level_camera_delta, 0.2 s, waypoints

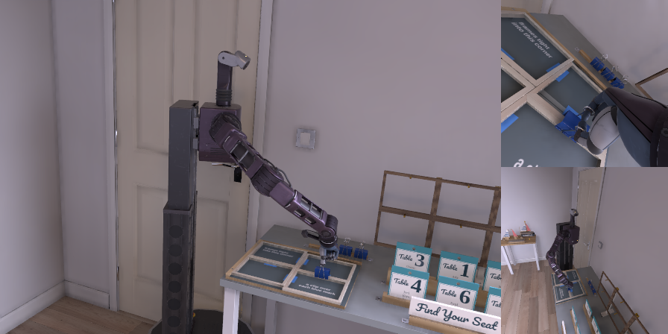R 317 777 1550, -5 99 -11, 38 12 92, 0, tips 15 30 90, 16 44 90, 6 38 55, -8 35 48, -18 34 44. Base. Camera 838, 2 26 97, 100 -6 0

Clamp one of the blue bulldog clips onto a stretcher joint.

R499500497500500500507t498493502i498510502m500499503r500500502l500500501 B500500500
